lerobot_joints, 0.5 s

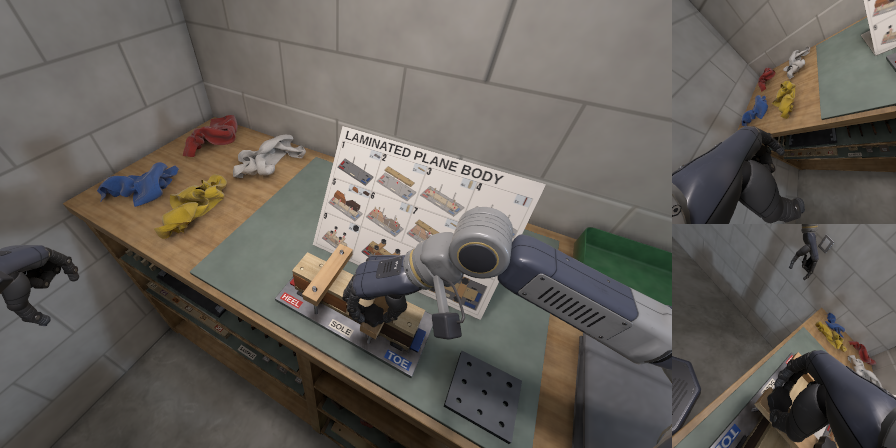R joints 52 66 -87 115 79 -66 -15, 380 -61 143, 0 0 -100, 27 96 0, 28, tips 14 22 124, 25 63 125, 8 67 126, -10 40 61, -21 40 55. L joints 103 67 -74 106 74 -74 -4, 392 459 182, 0 0 -100, -100 0 0, 44, tips 15 -6 124, 15 -87 125, 6 -44 74, -10 -40 66, -21 -39 59. Torso joints 639. Base. Head 0 46. Camera 112 2 642, 69 0 -72, 0 -100 0
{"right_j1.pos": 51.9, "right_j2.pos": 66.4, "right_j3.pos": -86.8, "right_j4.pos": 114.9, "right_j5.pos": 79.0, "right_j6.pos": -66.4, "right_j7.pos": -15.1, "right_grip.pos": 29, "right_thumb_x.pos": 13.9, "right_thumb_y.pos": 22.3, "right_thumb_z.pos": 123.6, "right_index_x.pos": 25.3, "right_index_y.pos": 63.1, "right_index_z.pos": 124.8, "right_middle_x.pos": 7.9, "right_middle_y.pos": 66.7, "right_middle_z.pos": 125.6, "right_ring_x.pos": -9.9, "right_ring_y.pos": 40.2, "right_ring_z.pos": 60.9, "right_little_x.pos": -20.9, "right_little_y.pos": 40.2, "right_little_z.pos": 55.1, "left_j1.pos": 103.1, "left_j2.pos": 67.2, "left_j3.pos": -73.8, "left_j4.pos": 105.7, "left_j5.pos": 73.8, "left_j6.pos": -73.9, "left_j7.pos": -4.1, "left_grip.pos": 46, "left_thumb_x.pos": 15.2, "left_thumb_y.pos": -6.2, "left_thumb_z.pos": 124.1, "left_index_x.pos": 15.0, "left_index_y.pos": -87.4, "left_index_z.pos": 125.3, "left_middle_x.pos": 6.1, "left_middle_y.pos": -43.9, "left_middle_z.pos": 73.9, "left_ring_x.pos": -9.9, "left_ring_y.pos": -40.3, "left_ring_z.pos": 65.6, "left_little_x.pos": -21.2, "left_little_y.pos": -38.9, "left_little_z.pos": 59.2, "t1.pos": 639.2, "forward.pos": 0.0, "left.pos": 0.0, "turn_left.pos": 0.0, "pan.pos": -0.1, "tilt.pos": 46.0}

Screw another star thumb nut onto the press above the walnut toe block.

{"right_j1.pos": 52.6, "right_j2.pos": 64.2, "right_j3.pos": -88.9, "right_j4.pos": 122.8, "right_j5.pos": 58.9, "right_j6.pos": -68.7, "right_j7.pos": 15.0, "right_grip.pos": 11, "right_thumb_x.pos": 20.8, "right_thumb_y.pos": 63.8, "right_thumb_z.pos": 106.6, "right_index_x.pos": 20.4, "right_index_y.pos": 40.5, "right_index_z.pos": 115.1, "right_middle_x.pos": 5.5, "right_middle_y.pos": 43.0, "right_middle_z.pos": 115.3, "right_ring_x.pos": -9.8, "right_ring_y.pos": 41.1, "right_ring_z.pos": 57.2, "right_little_x.pos": -21.4, "right_little_y.pos": 41.2, "right_little_z.pos": 51.1, "left_j1.pos": 103.2, "left_j2.pos": 67.2, "left_j3.pos": -73.8, "left_j4.pos": 105.8, "left_j5.pos": 73.8, "left_j6.pos": -73.9, "left_j7.pos": -4.1, "left_grip.pos": 46, "left_thumb_x.pos": 15.2, "left_thumb_y.pos": -6.2, "left_thumb_z.pos": 124.1, "left_index_x.pos": 14.9, "left_index_y.pos": -87.4, "left_index_z.pos": 125.8, "left_middle_x.pos": 6.1, "left_middle_y.pos": -43.9, "left_middle_z.pos": 74.0, "left_ring_x.pos": -10.0, "left_ring_y.pos": -40.4, "left_ring_z.pos": 65.4, "left_little_x.pos": -20.9, "left_little_y.pos": -38.9, "left_little_z.pos": 59.2, "t1.pos": 639.2, "forward.pos": 0.2, "left.pos": -0.2, "turn_left.pos": 0.0, "pan.pos": -0.1, "tilt.pos": 46.0}
